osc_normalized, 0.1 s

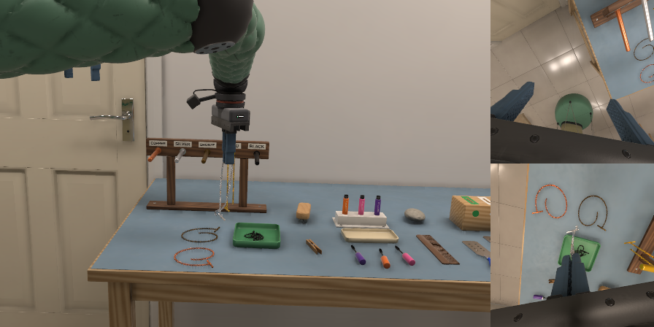R 953 -186 214, 0 0 -100, 42 91 0, 2. L 835 217 386, 0 0 -100, 0 -100 0, 110. Camera 113 -917 469, 76 61 -23, 63 -77 3

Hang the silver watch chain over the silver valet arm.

[-0.010, 0.131, -0.003, -0.001, 0.001, -0.087, 0.99, 0.000, -0.001, 0.000, 0.000, 0.000, 0.000, -1.00]
